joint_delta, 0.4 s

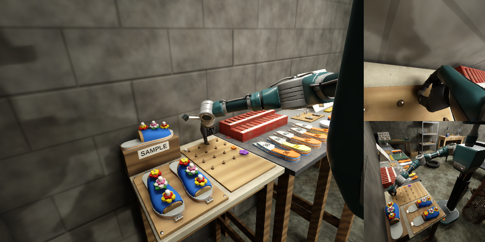R joints 70 20 -86 56 38 -66 78, 729 -133 24, 0 -1 -100, 87 -49 0, 2, tips 15 34 124, 16 58 125, 6 44 68, -10 41 60, -21 40 55. Torso joints 723. Base. Camera 39 289 419, 87 -38 -32, -42 -90 -10

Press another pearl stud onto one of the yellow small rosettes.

R526517512577508439507498t502511496i502490496m500500496r500501497l500501497 B500500500
